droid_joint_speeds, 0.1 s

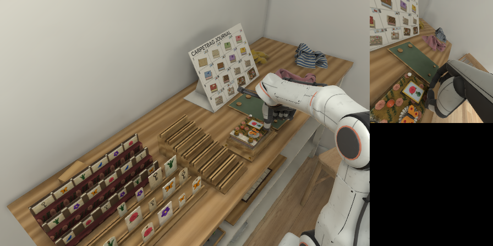R joints 38 1 115 -53 52 57, 433 -397 866, 0 0 -100, 8 -100 0, 0, tips 24 52 155, 27 81 157, 9 64 89, -15 61 79, -31 60 72. Torso joints 326. Base. Camera 92 474 1634, 52 -56 -65, -75 -66 -3

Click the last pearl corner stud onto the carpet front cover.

[0.00, 0.00, 0.00, 0.00, 0.00, 0.00, 0.96, 0.002, -0.033, 0.000, -0.004, 0.036, -0.002, 0.000, -0.010, 0.030, 0.002, -0.012, 0.027, 0.002, -0.015, 0.015, 0.000, 0.000, 0.000, 0.00]
